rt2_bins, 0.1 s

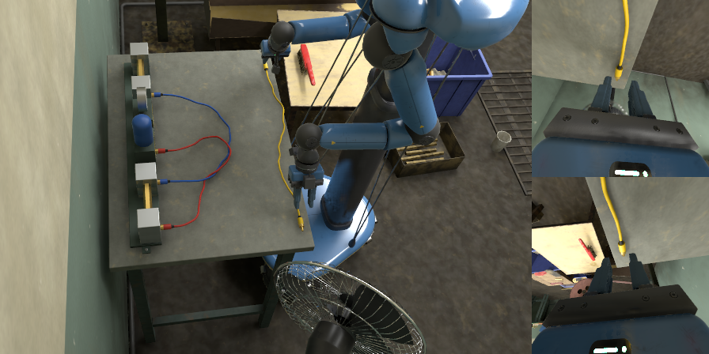R 200 -297 76, 0 -42 -91, 100 2 -1, 32. L 202 302 73, 0 42 -91, -100 0 0, 32. Base. Camera 598 1066 1439, -18 -53 -83, -98 16 11

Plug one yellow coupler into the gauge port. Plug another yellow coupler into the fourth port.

0 128 128 127 128 128 128 167 128 129 127 128 128 128 168 128 128 128
